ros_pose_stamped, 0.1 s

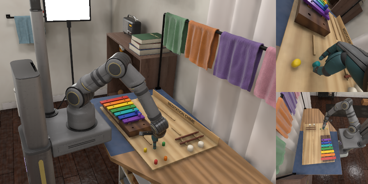R 369 -187 38, 0 1 -100, 59 81 1, 13, tips 12 21 105, 13 58 105, 5 36 62. Base. Camera -250 -1035 838, 46 77 -44, 87 -49 4
pose: {position: {x: 0.3687, y: -0.1874, z: 0.0383}, orientation: {x: -0.309, y: -0.951, z: -0.003, w: 0.000}}
gripper: {position: 0.0134}
thumb: {thumb_x: 0.0123, thumb_y: 0.0211, thumb_z: 0.1048}
index: {index_x: 0.0130, index_y: 0.0578, index_z: 0.1054}
middle: {middle_x: 0.0048, middle_y: 0.0365, middle_z: 0.0619}
base: {forward: 0.0000, left: 0.0000, turn_left: 0.000}

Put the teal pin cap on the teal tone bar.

pose: {position: {x: 0.3694, y: -0.1877, z: 0.0296}, orientation: {x: -0.313, y: -0.950, z: 0.001, w: 0.000}}
gripper: {position: 0.0138}
thumb: {thumb_x: 0.0125, thumb_y: 0.0210, thumb_z: 0.1047}
index: {index_x: 0.0129, index_y: 0.0577, index_z: 0.1054}
middle: {middle_x: 0.0047, middle_y: 0.0366, middle_z: 0.0621}
